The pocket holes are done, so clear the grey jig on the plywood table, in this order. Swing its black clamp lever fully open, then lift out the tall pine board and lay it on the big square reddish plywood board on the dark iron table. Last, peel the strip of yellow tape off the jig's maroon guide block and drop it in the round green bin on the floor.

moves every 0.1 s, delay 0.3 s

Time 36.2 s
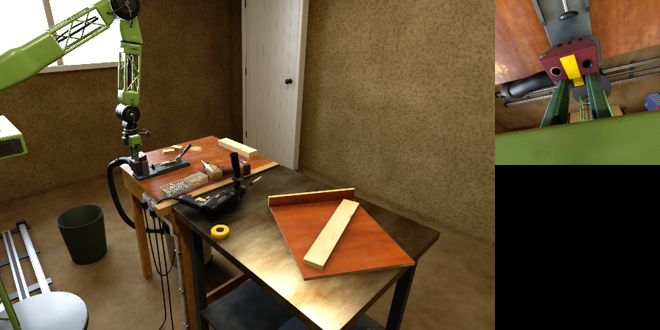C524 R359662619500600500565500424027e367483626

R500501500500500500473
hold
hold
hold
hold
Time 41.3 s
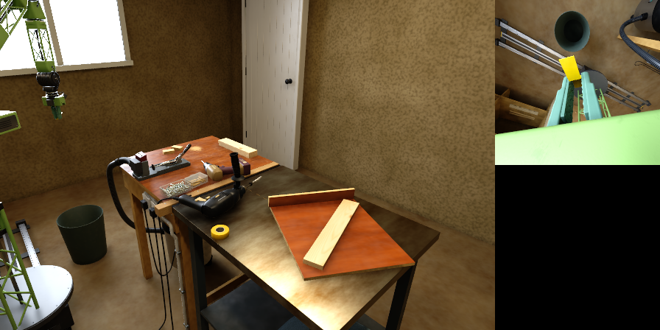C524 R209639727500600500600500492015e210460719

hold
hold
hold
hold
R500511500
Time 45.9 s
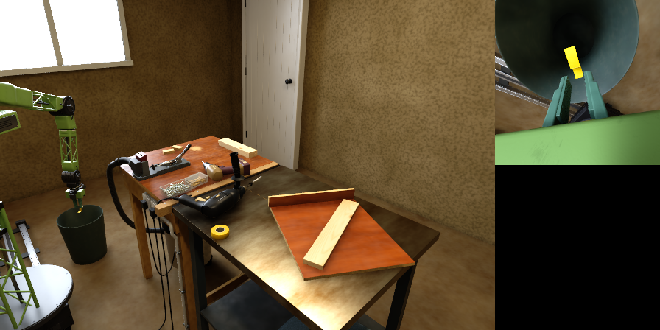C524 R206798729500600500600500494037e207620748

R500484494
R499475491
R499469487
R499463485
R499462483
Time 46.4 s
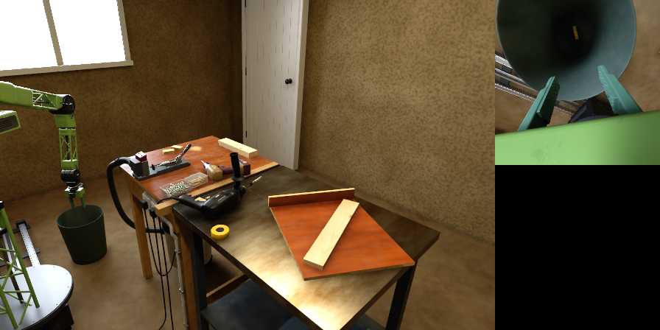C524 R206794728500600500600500494071e207617749

R499464485
R500470487
R500477489
R500484492
R500492496
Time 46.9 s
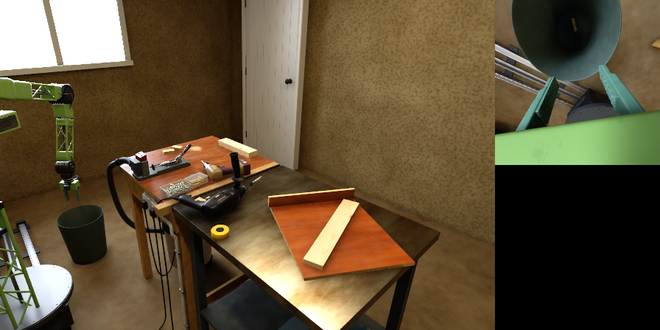C524 R206775720500600501600500494071e207601753

hold
hold
hold
hold
hold
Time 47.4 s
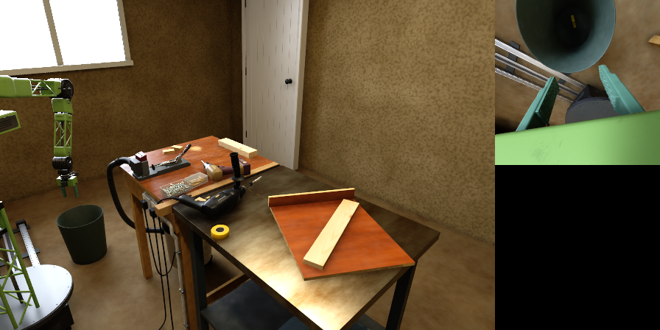C524 R206768716500600500600500494071e207595754

hold
hold
hold
hold
hold
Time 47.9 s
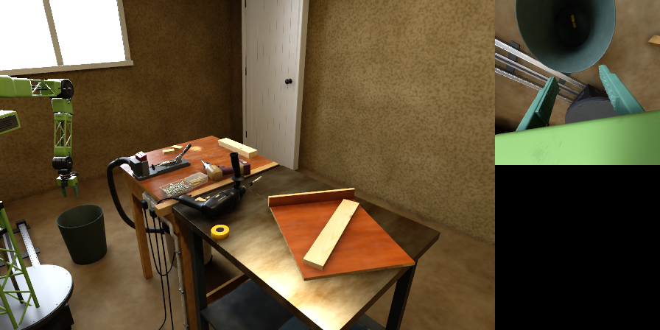C524 R206768716500600500600500494071e207595754

hold
hold
hold
hold
hold
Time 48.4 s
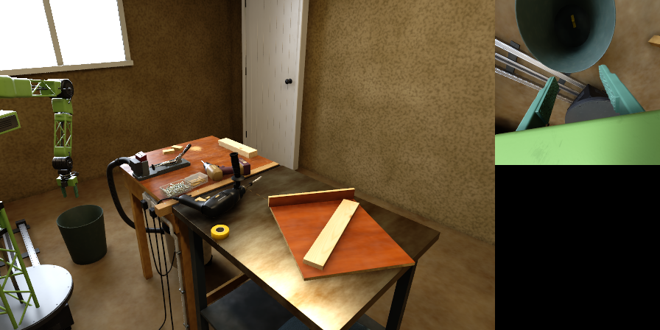C524 R206768716500600500600500494071e207595754

done
